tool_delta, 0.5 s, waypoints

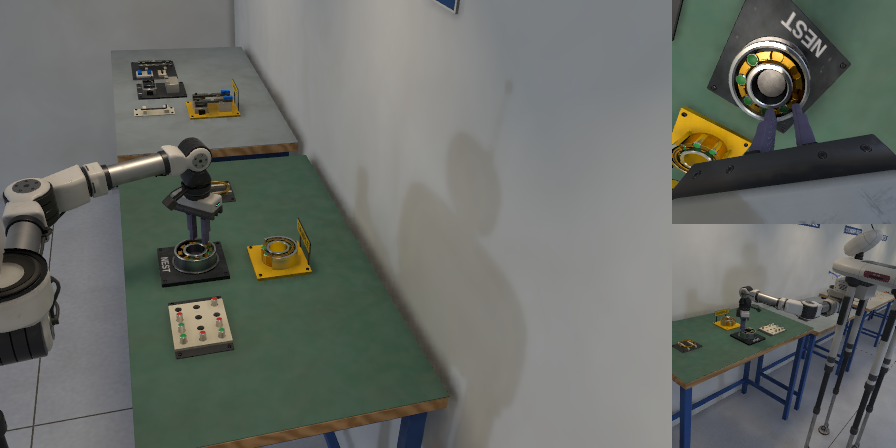R -283 893 1343, 0 100 0, -93 0 38, 23. Base. Camera 955, 3 53 85, 100 -6 0

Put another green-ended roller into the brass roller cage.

R535485488500500500500 B500500500
